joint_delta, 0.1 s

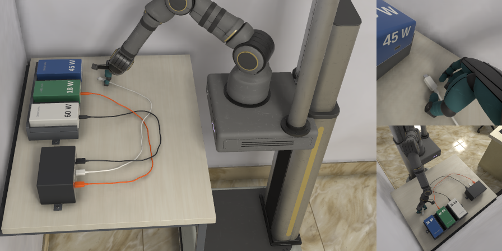R joints 30 56 12 95 84 -37 -22, 516 -252 8, 30 -1 -95, -3 -100 0, 16, tips 14 19 90, 14 60 92, 5 36 62. Torso joints 575. Base. Camera 413 1276 1281, -10 -71 -70, -99 9 5

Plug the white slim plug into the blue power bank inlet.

R492527527428633405464499t500500500i500500500m500500499
